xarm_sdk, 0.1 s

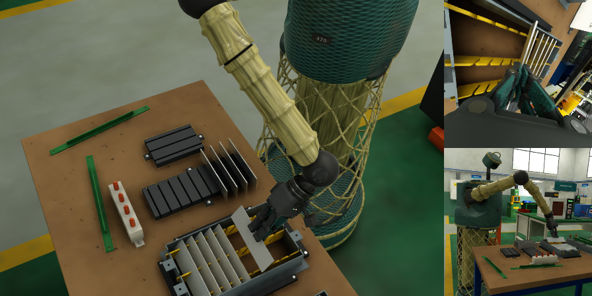R 781 73 102, 50 -41 -77, 62 -45 64, 2. Base. Camera 1397 290 1166, -58 -30 -76, -46 89 0
arm.set_servo_cartesian([781.2, 73.3, 101.7, 140.0, 1.7, 52.8])
arm.set_gripper_position(17)
base.move(0.0, 0.0, 0.0)

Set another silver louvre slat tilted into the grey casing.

arm.set_servo_cartesian([786.7, 70.9, 95.1, 140.0, 1.7, 53.2])
arm.set_gripper_position(0)
